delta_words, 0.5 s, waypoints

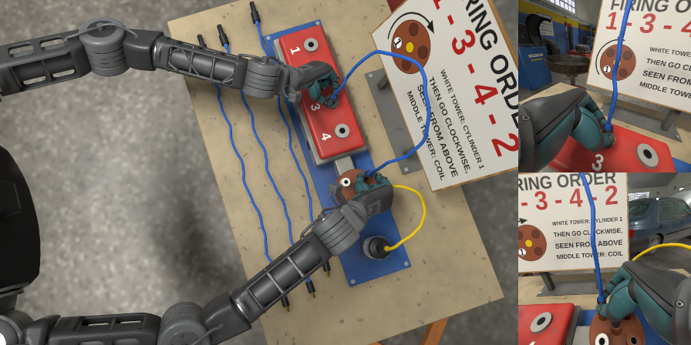R 264 977 138, 2 80 61, 100 -5 3, 3, tips 17 34 124, 16 60 126, 7 45 60, -10 44 56. L 184 989 338, 53 77 -36, -59 4 -80, 7, tips 17 -31 124, 15 -61 125, 7 -45 63, -10 -43 56. Base. Camera 1956, 0 99 15, 100 0 0

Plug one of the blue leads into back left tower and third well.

R left 12 down 30 near 5 tipnear 1 tipleft 1 close 3t502531486i506468484m500501502r500500500 L left 3 down 13 tipaway 0 close 7t501471488i506528487r500500500 B500500500
